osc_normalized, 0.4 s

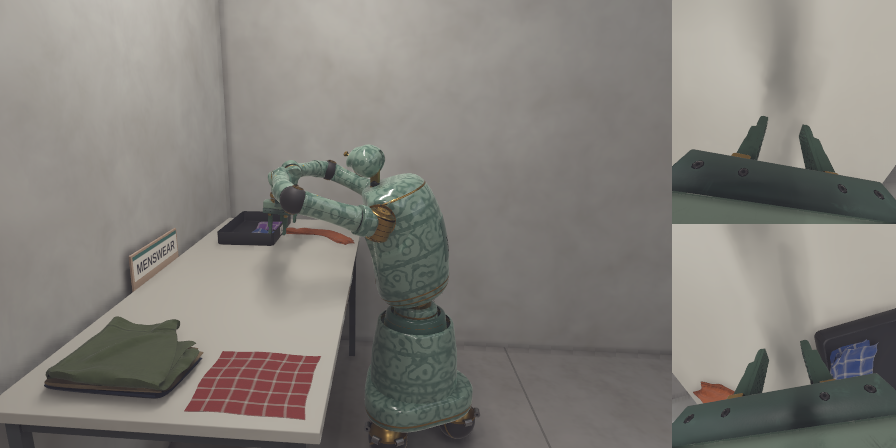R 556 -105 917, 9 1 -100, 100 1 9, 45. L 549 98 919, 8 0 -100, 100 0 8, 45. Base. Camera 42 1918 1436, 14 -96 -25, -99 -15 0

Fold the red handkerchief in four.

[0.000, 0.000, 0.000, 0.000, 0.000, 0.000, 0.17, 0.000, 0.000, 0.000, 0.000, 0.000, 0.000, 0.19, -0.083, 0.493, 0.005]
